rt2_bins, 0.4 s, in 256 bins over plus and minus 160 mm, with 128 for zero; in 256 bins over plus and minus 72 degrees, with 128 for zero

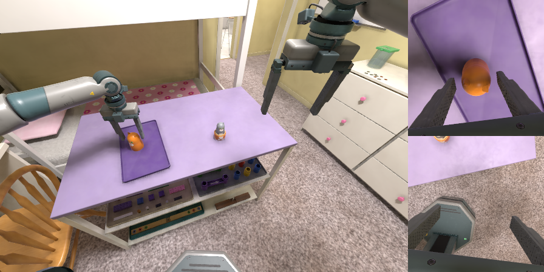R 494 -225 1092, 0 0 -100, 0 -100 0, 128. L 615 343 837, -1 0 -100, 16 -99 0, 75. Base. Camera 136 3 1356, 69 2 -73, 3 -100 0

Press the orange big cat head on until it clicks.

0 128 128 128 128 128 128 0 128 128 109 128 128 128 105 128 128 128
